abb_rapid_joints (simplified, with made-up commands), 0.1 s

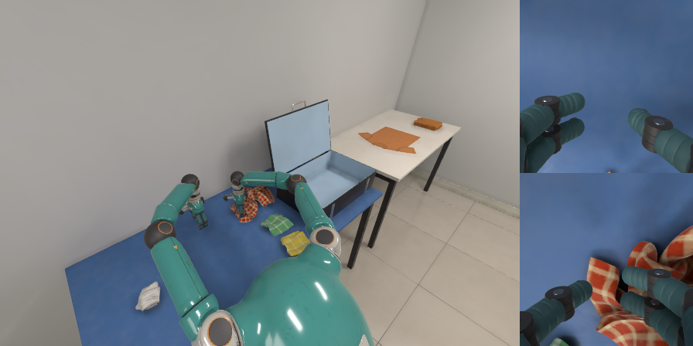R joints 116 59 -87 71 -79 84 -117, 631 -236 62, 0 -1 -100, 89 -45 0, 23, tips 0 -20 146, 12 21 146, -12 19 146. L joints 141 35 -104 60 -57 84 49, 603 17 174, 1 -1 -100, 100 0 1, 35, tips 0 26 145, 12 -25 146, -12 -26 146. Torso joints 366. Base. Camera -222 329 1011, 64 -53 -56, -65 -76 -1
T_ROB_R: MoveAbsJ [116.3,59.2,-87.0,70.7,-79.5,83.5,-117.2], v10, fine, tool0;
T_ROB_R: g_MoveTo 22.9;
T_ROB_R: Set_thumb [0.0,-20.2,146.3];
T_ROB_R: Set_index [11.5,20.8,146.0];
T_ROB_R: Set_middle [-11.5,18.9,145.8];
T_ROB_L: MoveAbsJ [141.1,34.9,-104.1,60.4,-56.9,83.8,48.9], v10, fine, tool0;
T_ROB_L: g_MoveTo 34.9;
T_ROB_L: Set_thumb [0.0,26.5,145.1];
T_ROB_L: Set_index [11.5,-25.4,146.3];
T_ROB_L: Set_middle [-11.5,-25.6,146.3];
Set_torso [366.3];
Set_base [0.0,0.0,0.0];

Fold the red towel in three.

T_ROB_R: MoveAbsJ [116.3,59.1,-87.0,70.6,-79.4,83.6,-117.4], v10, fine, tool0;
T_ROB_R: g_MoveTo 33.1;
T_ROB_R: Set_thumb [0.0,-24.8,145.0];
T_ROB_R: Set_index [11.5,24.9,146.5];
T_ROB_R: Set_middle [-11.5,25.3,146.8];
T_ROB_L: g_MoveTo 35.2;
T_ROB_L: Set_thumb [0.0,26.0,144.9];
T_ROB_L: Set_index [11.5,-25.8,146.4];
T_ROB_L: Set_middle [-11.5,-25.7,146.3];
Set_base [-0.1,0.0,0.0];
